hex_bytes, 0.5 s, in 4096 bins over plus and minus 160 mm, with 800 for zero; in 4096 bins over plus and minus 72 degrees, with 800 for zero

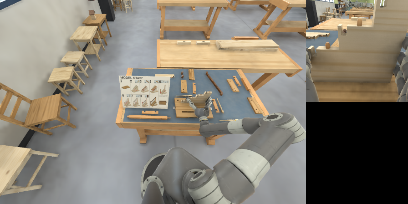R 406 781 522, 3 1 100, 100 2 -3, 152, tips 0 -97 173, 30 85 178, 0 85 178, -30 86 178. Base. Camera 869, 0 84 54, 100 0 0

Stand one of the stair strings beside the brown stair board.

7E97FA7EC80380E7F10C6800800800800800800800800800800800800800800800
